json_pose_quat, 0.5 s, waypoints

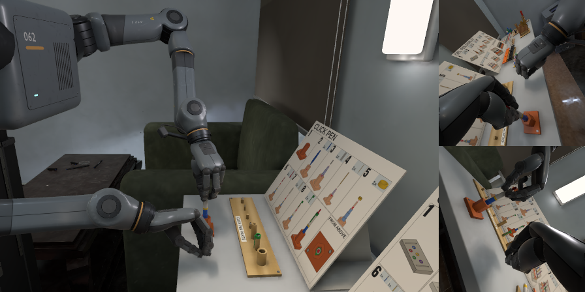R 468 -121 52, 56 -14 -82, 74 52 42, 0, tips 17 41 123, 24 52 124, 6 50 124, -13 51 121. L 469 26 114, 0 0 -100, -54 84 0, 2, tips 17 -37 123, 24 -54 125, 6 -55 124, -13 -41 58. Base. Camera 503 -678 466, 0 95 -30, 100 1 3
{"right": {"position": [0.468, -0.121, 0.052], "rotation": [0.289, 0.480, 0.824, 0.086], "gripper": 0.000, "thumb": [0.017, 0.041, 0.123], "index": [0.024, 0.052, 0.124], "middle": [0.006, 0.050, 0.124], "ring": [-0.013, 0.051, 0.121]}, "left": {"position": [0.469, 0.026, 0.114], "rotation": [0.001, -0.284, 0.959, -0.001], "gripper": 0.002, "thumb": [0.017, -0.037, 0.123], "index": [0.024, -0.054, 0.125], "middle": [0.006, -0.055, 0.124], "ring": [-0.013, -0.041, 0.058]}, "base": [0.000, 0.000, 0.000]}

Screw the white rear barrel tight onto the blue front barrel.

{"right": {"rotation": [0.285, 0.481, 0.825, 0.084], "gripper": 0.001, "thumb": [0.017, 0.043, 0.122], "index": [0.024, 0.049, 0.124], "middle": [0.006, 0.050, 0.123], "ring": [-0.013, 0.052, 0.121]}, "left": {"position": [0.471, 0.025, 0.114], "rotation": [-0.001, 0.174, 0.985, -0.004], "gripper": 0.000, "thumb": [0.019, -0.053, 0.117], "index": [0.023, -0.045, 0.121], "middle": [0.006, -0.048, 0.120], "ring": [-0.013, -0.041, 0.057]}}
